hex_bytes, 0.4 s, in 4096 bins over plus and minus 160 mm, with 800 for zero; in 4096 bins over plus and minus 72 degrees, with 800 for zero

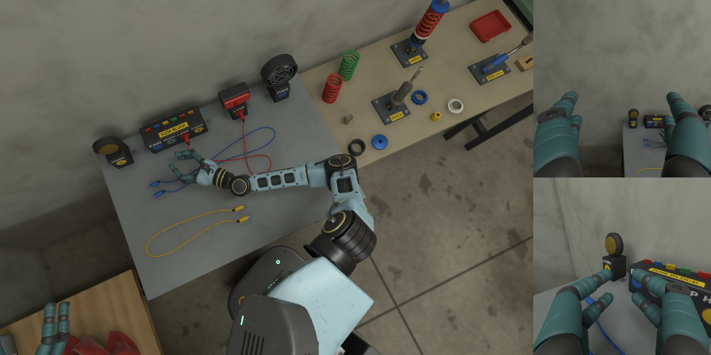R -285 1027 322, -94 3 34, 34 0 94, 25, tips 19 -21 131, 19 21 131, -19 21 131, -19 -21 131. L -420 619 -97, -38 7 92, 92 -3 39, 112, tips 19 66 131, 19 -66 131, -19 -66 131, -19 66 131. Base. Camera 1127, 0 97 26, 100 0 0

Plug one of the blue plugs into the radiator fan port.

7E76BB8AB9FA7087BFC58800800800800800800800800800800800800800800800800800800000800800800800800800800800800800800800800800800
